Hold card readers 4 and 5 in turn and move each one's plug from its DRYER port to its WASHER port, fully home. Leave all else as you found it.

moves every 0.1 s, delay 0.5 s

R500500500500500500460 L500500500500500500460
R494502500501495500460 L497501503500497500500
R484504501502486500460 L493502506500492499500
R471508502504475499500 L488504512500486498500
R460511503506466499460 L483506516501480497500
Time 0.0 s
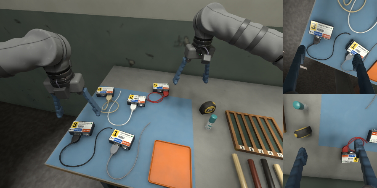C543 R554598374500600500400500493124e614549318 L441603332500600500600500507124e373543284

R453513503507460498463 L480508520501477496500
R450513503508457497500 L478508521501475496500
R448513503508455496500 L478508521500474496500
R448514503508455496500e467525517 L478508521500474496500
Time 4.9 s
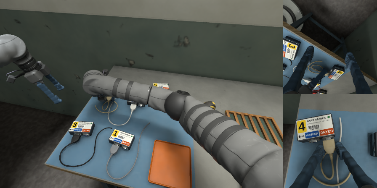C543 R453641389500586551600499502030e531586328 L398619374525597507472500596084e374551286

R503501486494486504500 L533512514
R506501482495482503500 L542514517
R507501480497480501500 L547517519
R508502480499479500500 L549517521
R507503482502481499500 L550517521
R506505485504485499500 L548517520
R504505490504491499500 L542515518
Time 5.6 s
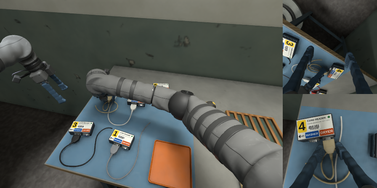C543 R453641388494588547600501510030e536587329 L403620376525597507472500596084e377552289

L533512514
L521508509
hold
hold
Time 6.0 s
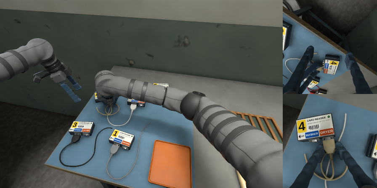C543 R455641382483588545595502532030e546589330 L418626383525597507473501596084e386555297

hold
hold
hold
L502506497500493500500
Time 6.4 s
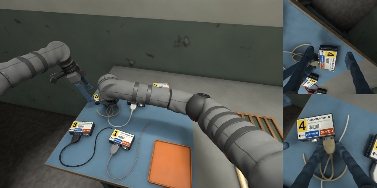C543 R456641380480586547592500539030e550591330 L430630388525597506472501596084e396558302

L503513495500488500500
L505521495500489500500
L506525498
L507524501
L505521502
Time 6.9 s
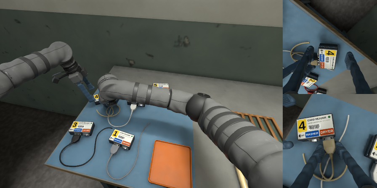C543 R456641380480586547592500539030e550591330 L431631388525597507472500596084e396558303

L504513502
L502507501
hold
L500501500500499500460
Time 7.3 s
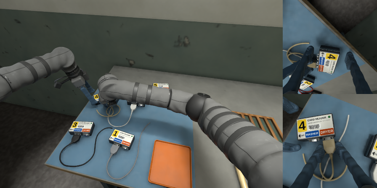C543 R456641380480586547592500539030e550591330 L432636387524597510462500593084e394560301

L500500500500499500460
L500500500500500500460
hold
L500500500500500500460
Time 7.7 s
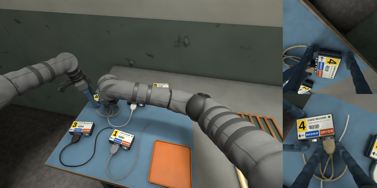C543 R456641380480586547592500539030e550591330 L434641387524597510462500592084e396563302

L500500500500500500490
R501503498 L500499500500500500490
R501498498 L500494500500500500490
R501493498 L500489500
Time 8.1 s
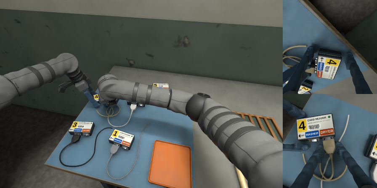C543 R456641380480586547592500539030e550591330 L434641387524597510461500592073e396563302

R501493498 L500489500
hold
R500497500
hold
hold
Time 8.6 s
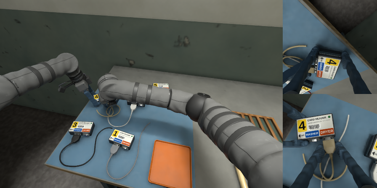C543 R456641380480586547592500539030e550591330 L434641387524597510461500592059e396563302

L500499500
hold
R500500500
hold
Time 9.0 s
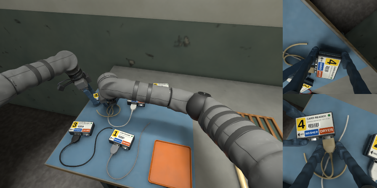C543 R456639379481587546592500539031e550590330 L434639387523597510461500592059e396561302

hold
R501501497501498500500
R502502495502497500500
R502502493501501501500
R500502492499508502500
R498501493499513501500
R497501494500514499500
R499501495500506497500
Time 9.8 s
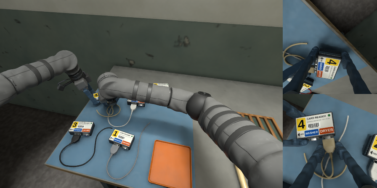C543 R456639379480586546592500539030e550590330 L434638387524597510461500592059e395561302

R501501496500496497500
R504501497500489499500
R504501497499487501500
R502501497499494502500
